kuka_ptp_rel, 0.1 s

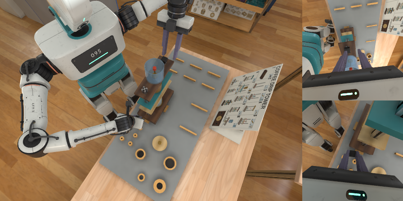R joints 92 26 -109 99 110 -58 -61, 380 -9 105, -23 33 -92, 82 57 0, 25. L joints 129 69 -86 117 -56 102 -12, 342 253 416, 14 -23 -96, 93 36 5, 42. Torso joints 391. Base. Camera 668 -91 970, -34 22 -91, 64 77 -5

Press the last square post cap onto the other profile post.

R: PTP_REL {A1 2.17, A2 0.67, A3 1.37, A4 0.34, A5 2.17, A6 -2.09, A7 0.24}
R: GRIP(0.0)
L: PTP_REL {A1 -0.58, A2 4.96, A3 0.34, A4 1.54, A5 -2.58, A6 -2.89, A7 -3.64}
